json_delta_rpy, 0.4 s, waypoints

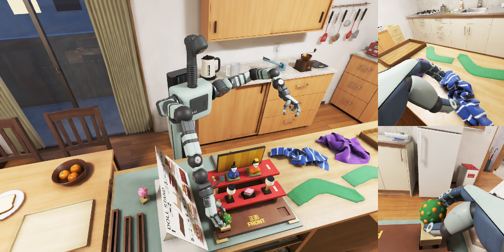R 743 -297 123, 54 41 -74, 67 -74 8, 38, tips 13 12 105, 20 64 105, 5 61 105, -8 36 47. L 522 400 262, 39 -51 -77, -79 -61 0, 50, tips 13 -8 105, 20 -71 106, 6 -71 106, -8 -34 55. Base. Camera 1013 -612 942, -67 40 -62, 54 84 -3

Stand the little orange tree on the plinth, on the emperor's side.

{"right": {"position": {"x": -0.3, "y": 1.2, "z": -4.3}, "rotation": {"roll": -0.5, "pitch": -0.7, "yaw": -0.5}, "grip": 0.29, "thumb": {"thumb_x": 0.7, "thumb_y": 14.6, "thumb_z": -2.1}, "index": {"index_x": -0.9, "index_y": -7.0, "index_z": -1.0}, "middle": {"middle_x": 0.0, "middle_y": -7.8, "middle_z": -2.0}, "ring": {"ring_x": 0.0, "ring_y": 0.0, "ring_z": -0.1}}, "left": {"position": {"x": -0.2, "y": -0.2, "z": 0.2}, "rotation": {"roll": 0.0, "pitch": -0.3, "yaw": -0.1}, "thumb": {"thumb_x": 0.1, "thumb_y": -0.2, "thumb_z": 0.0}, "index": {"index_x": 0.0, "index_y": -0.2, "index_z": 0.0}, "middle": {"middle_x": 0.0, "middle_y": -0.2, "middle_z": 0.0}, "ring": {"ring_x": 0.0, "ring_y": 0.1, "ring_z": 0.0}}, "base": {"forward": 0.1, "left": 0.0, "turn_left": 0.0}}
